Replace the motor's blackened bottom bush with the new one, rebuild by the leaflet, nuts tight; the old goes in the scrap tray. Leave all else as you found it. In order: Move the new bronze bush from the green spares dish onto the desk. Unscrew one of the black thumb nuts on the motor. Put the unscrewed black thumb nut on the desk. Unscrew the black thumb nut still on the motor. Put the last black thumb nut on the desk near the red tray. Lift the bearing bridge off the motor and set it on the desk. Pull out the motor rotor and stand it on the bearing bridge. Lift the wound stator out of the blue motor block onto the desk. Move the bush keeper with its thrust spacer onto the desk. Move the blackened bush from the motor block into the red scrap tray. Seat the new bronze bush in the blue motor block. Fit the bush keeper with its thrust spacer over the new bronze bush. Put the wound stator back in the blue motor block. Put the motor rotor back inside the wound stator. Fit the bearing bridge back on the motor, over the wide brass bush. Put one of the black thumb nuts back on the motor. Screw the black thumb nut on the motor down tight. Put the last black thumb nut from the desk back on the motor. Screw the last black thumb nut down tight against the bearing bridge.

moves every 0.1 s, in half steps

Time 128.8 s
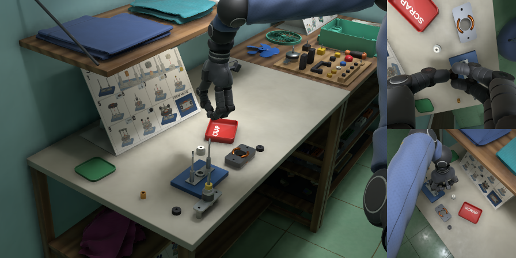C531 R520679586495600500550503413001t500486658i515510660m485510660e633579578

R529526576502538504500e525500497
R529532576501538506500e526504500
R529536576501538506500
R530546579499538504500
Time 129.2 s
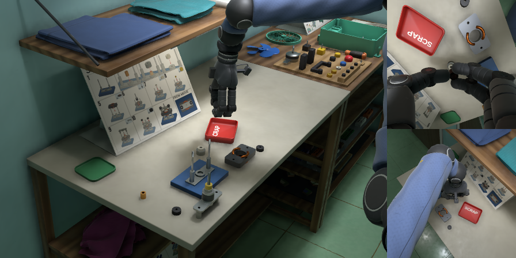C531 R526687603491600501523503403001t500486658i515510660m485510660e640582579

R528550578499538504500
R529554576499538504500
R528554575499536504500
R527556569499534504500
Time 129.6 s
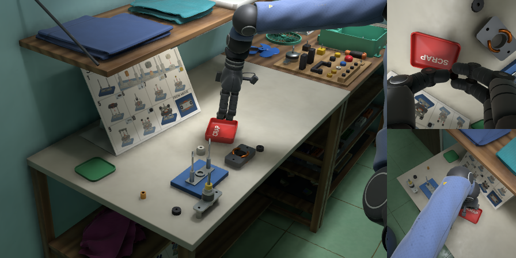C531 R531700620488599501496501400001t500486658i515510660m485510660e645592585

R524554564501532506500
R519544548499524504500
R514528531500516503500
R507512513502508501500
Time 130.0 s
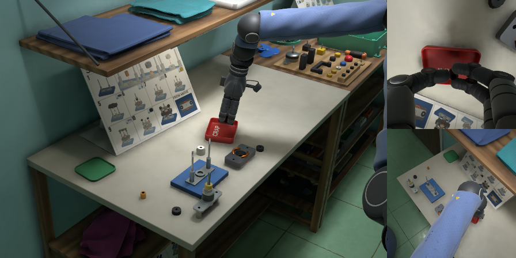C531 R535709629486599502480499402001t500486658i515510660m485510660e648599589

hold
hold
hold
R501512496
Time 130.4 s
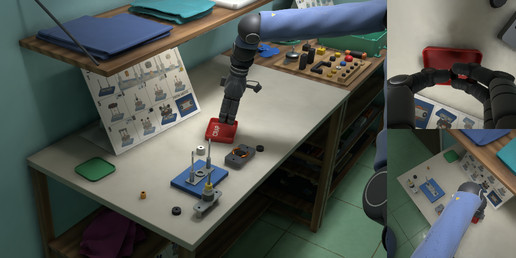C531 R535709629486599503479500402001t500486658i515510660m485510660e648599589

R501528496
R501540496
R502542497
R502532497502502501500
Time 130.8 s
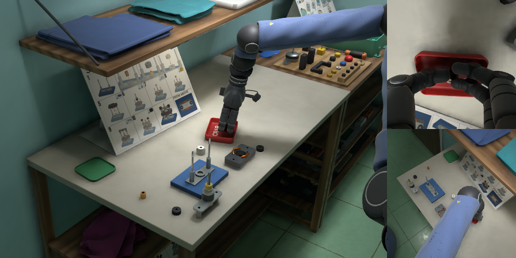C531 R535718629486599503479500402001t500486658i515510660m485510660e648603591

R502520497
R501508498t500502499i500500499m500500499
R501500498t500498500i500504500m500504500
Rt500496501i500507501m500507501
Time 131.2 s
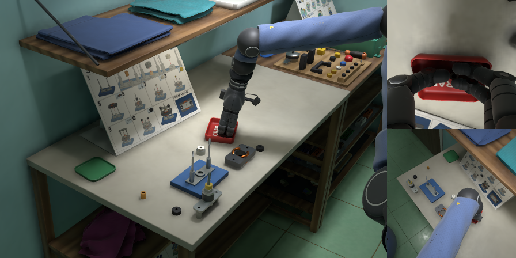C531 R535720629486599503479500402004t500485658i515512659m485512660e648604592

Rt500495501i500507501m500507501
Rm500506500
Rm500502500
hold
Ri500499500m500499500
Ri500499500
hold
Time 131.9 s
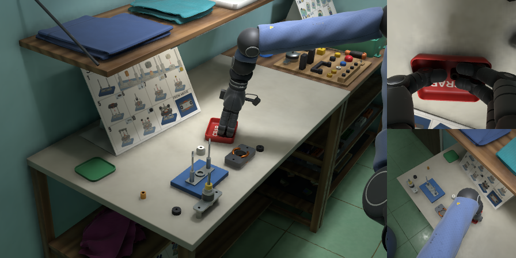C531 R535720629486599503479500402014t500481659i515517660m485517660e648604592

hold
R501478498t500497500i500504500m500503500
R500460497500498500500
R489450489501494498500m500503500
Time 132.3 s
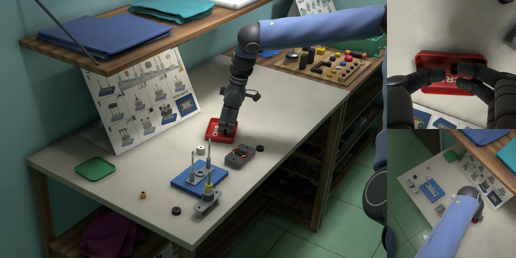C531 R535715629486599503480500402019t500478659i515520660m485519660e648603591

R474452478501490498500
R451462459502482497500
R431474441502476497500
R420486430502470494500
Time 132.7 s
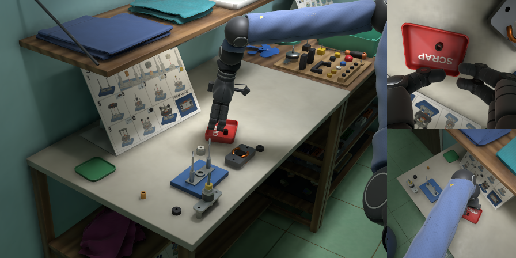C531 R523708619488599503494502400020t500478659i515521660m485520660e640599591

R419490424502468494500
R422494421502468497500e418494504
R426496417502468497500
R430496415502468497500
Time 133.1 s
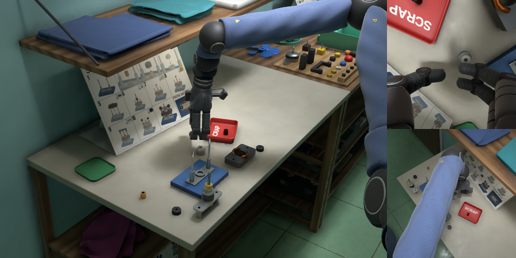C531 R506708602492600503519504402020t500478659i515521660m485520660e622597591

R431498413500468497500
R434500413500466497500
R436500410500466497500
R440500408500468497500
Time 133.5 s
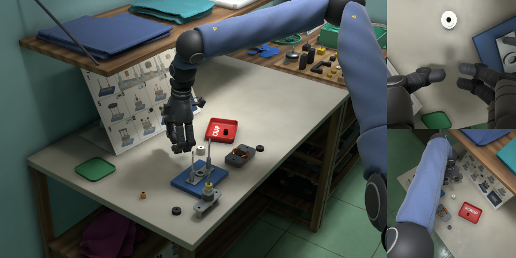C531 R491709583495600502543504410020t500478659i515521660m485520660e604593588

R444500406500468497500
R447502403500468497500
R451502401498468499500
R453502400498468499500
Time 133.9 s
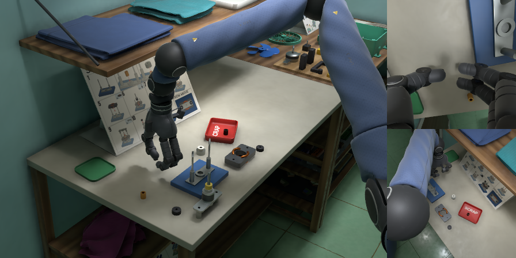C531 R479710562498600502563503422020t500478659i515521660m485520660e586587580

R458502401498468499500
R463502405498470499500
R468502414497472498500
R478500434498480499500
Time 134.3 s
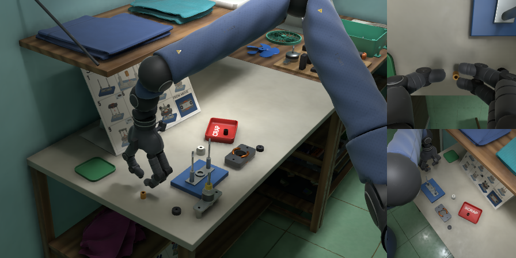C531 R471712543500600501578500438020t500478659i515521660m485520660e571582570

R486498453497486500500
R496496476
hold
hold
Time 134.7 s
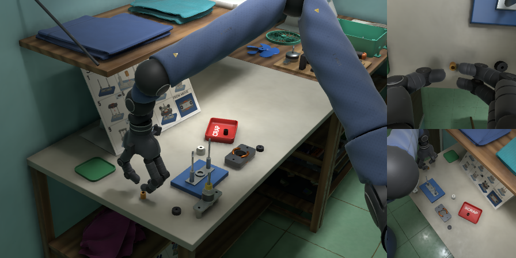C531 R469712539500600500581500441020t500478659i515521660m485520660e568581568

R501498498500500500500
hold
R501504498
R503518500
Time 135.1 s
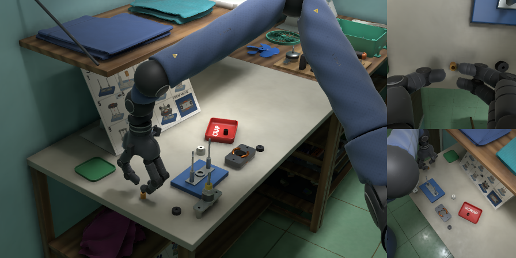C531 R469713539500600500581500441020t500478659i515521660m485520660e567581567

R503530500
R503534500
R503528500
R503520500
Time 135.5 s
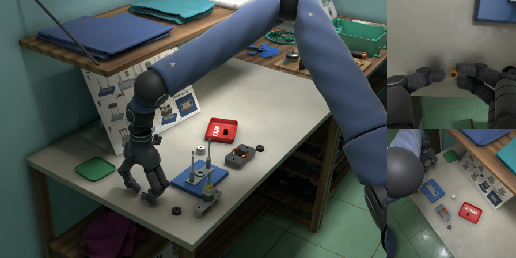C531 R470720539501600500581500441020t500478659i515521660m485520660e565584569

R501512498
hold
hold
Rt500506500i500495500m500496500
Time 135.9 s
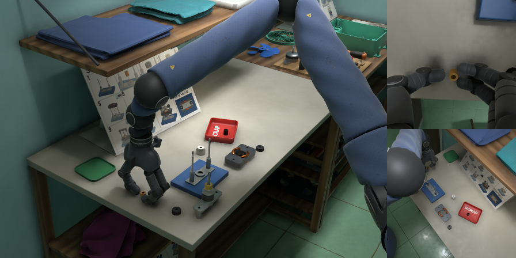C531 R469722539500600500581500441020t500478659i515521660m485520660e564585569

Rm500495500
Rt500506500i500495500m500495500
Rt500504500i500494500m500495500
Rt500503500i500495500m500495500
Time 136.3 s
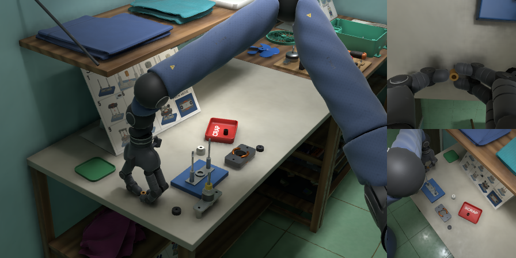C531 R469722539500600500581500441007t500485659i515514661m485514660e564585569

Rt500503500i500494500m500495500
Rt500499500i500494500m500495500
Rm500494499
Rt500501499i500499499m500499499
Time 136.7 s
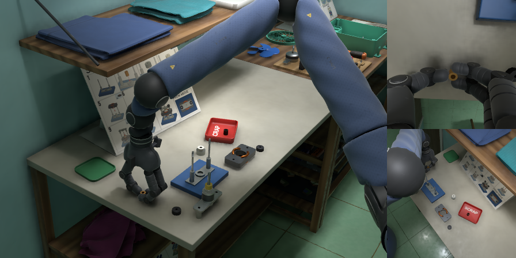C531 R469722539500600500581500441003t500484659i515509661m485510661e564585569

Rt500504498i500499498m500499498
Rm500499498
Rt500505498i500498498m500497498
Ri500498499
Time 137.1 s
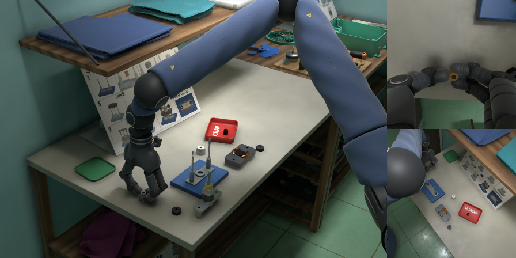C531 R469722539500600500581500441001t500487658i515509660m485511660e564585569

hold
hold
R501480498
R503462500
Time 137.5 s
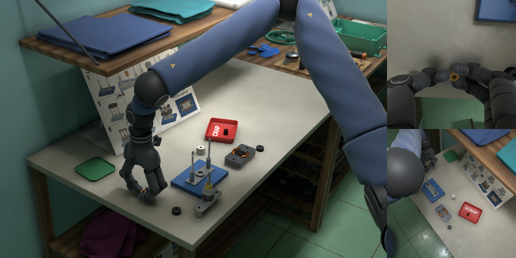C531 R469719539500600500581500441001t500487658i515509660m485511660e565585569

R507438501
R515424504
R525412510
R536410515
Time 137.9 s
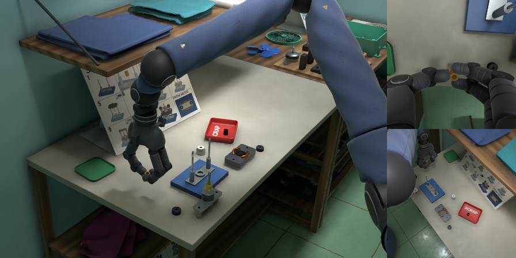C531 R473703541500600500581500441001t500487658i515509660m485511660e573578568

R550416524
R562428531
R573440537
R579452542501498498500
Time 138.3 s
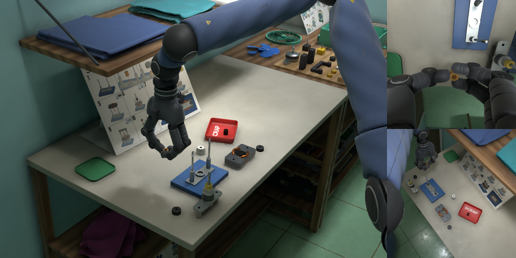C531 R487689548499600500581500441001t500487658i515509660m485511660e591574570

R585466544
R588478543
R580490540
R570498537
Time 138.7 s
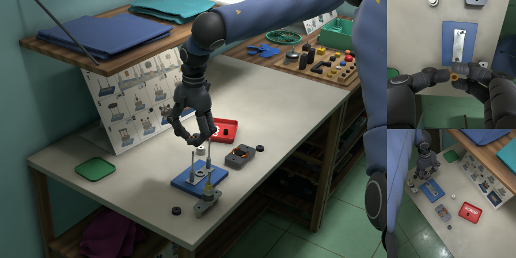C531 R504685557499600499581501442001t500487658i515509660m485511660e611576576

R552508525
R533510516
R518508506
hold
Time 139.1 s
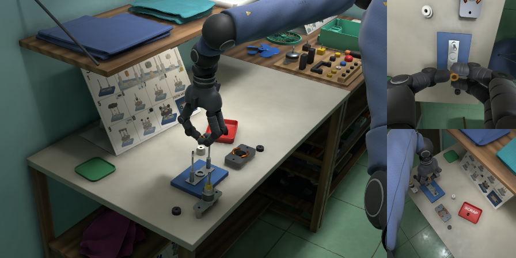C531 R510687561500600500581500442001t500487658i515509660m485511660e618578578

hold
hold
R500512500
R499532502502502501500
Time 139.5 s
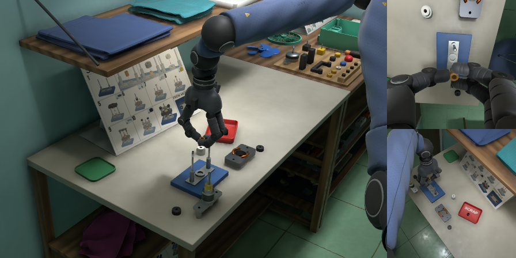C531 R510690561500600500581500442001t500487658i515509660m485511660e617579578

R500556503
R502570501
R501576498e479540527
R502572497
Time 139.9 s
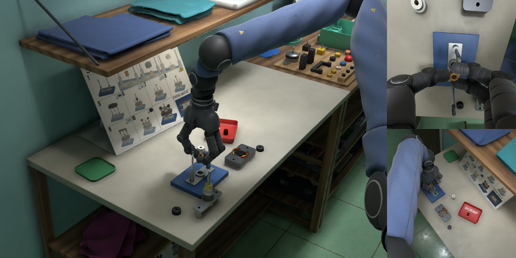C531 R510706561500600500581500441001t500487658i515509660m485511660e613586583

R502556497
R501538498
R501518498
hold
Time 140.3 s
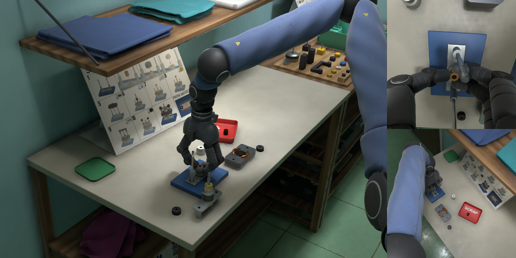C531 R510713561500600501581500441001t500487658i515509660m485511660e611590587

hold
hold
hold
R502500497
R502502497
